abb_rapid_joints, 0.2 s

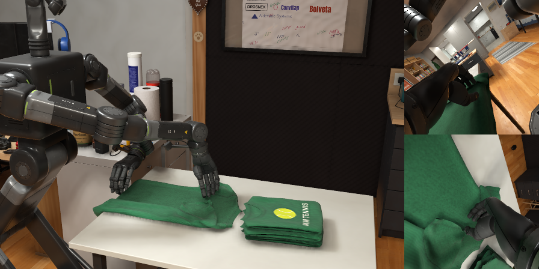R joints 73 -15 -93 37 72 -65 -50, 541 97 835, 34 -49 -80, -10 83 -55, 21, tips 14 29 124, 21 65 125, 4 65 125, -12 66 122, -28 67 109. L joints 17 50 -60 117 105 -31 -75, 241 23 834, 1 -55 -84, -1 84 -55, 22, tips 15 -28 124, 21 -65 125, 4 -65 125, -13 -66 121, -28 -68 109. Torso joints 337. Base. Camera 985 -1253 1531, -30 90 -32, 95 32 0
T_ROB_R: MoveAbsJ [73.3,-15.1,-93.1,37.1,71.8,-65.5,-50.3], vmax, fine, tool0;
T_ROB_R: g_MoveTo 21.0;
T_ROB_R: Set_thumb [14.5,28.8,124.4];
T_ROB_R: Set_index [21.2,64.9,125.4];
T_ROB_R: Set_middle [3.8,64.6,125.3];
T_ROB_R: Set_ring [-12.3,65.5,121.5];
T_ROB_R: Set_little [-28.0,67.4,109.4];
T_ROB_L: MoveAbsJ [17.2,49.7,-59.9,116.6,105.5,-31.5,-75.4], vmax, fine, tool0;
T_ROB_L: g_MoveTo 22.1;
T_ROB_L: Set_thumb [14.8,-28.2,124.4];
T_ROB_L: Set_index [21.1,-65.4,125.4];
T_ROB_L: Set_middle [3.9,-65.1,125.2];
T_ROB_L: Set_ring [-12.8,-65.9,121.2];
T_ROB_L: Set_little [-27.9,-67.9,109.3];
Set_torso [336.8];
Set_base [0.0,0.0,0.0];

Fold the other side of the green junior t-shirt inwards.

T_ROB_R: MoveAbsJ [74.2,-11.9,-90.8,42.3,73.6,-66.0,-48.3], vmax, fine, tool0;
T_ROB_R: g_MoveTo 24.1;
T_ROB_R: Set_thumb [14.5,27.6,124.3];
T_ROB_R: Set_index [21.2,66.0,125.4];
T_ROB_R: Set_middle [3.8,65.7,125.3];
T_ROB_R: Set_ring [-12.3,67.1,121.5];
T_ROB_R: Set_little [-27.9,68.5,109.4];
T_ROB_L: MoveAbsJ [22.9,52.9,-64.8,120.8,97.0,-29.0,-63.0], vmax, fine, tool0;
T_ROB_L: g_MoveTo 25.2;
T_ROB_L: Set_thumb [14.9,-26.6,124.4];
T_ROB_L: Set_index [21.1,-66.9,125.4];
T_ROB_L: Set_middle [3.9,-66.9,125.2];
T_ROB_L: Set_ring [-12.8,-66.8,121.2];
T_ROB_L: Set_little [-27.9,-69.1,109.3];
Set_torso [335.4];
Set_base [0.0,-0.1,0.0];
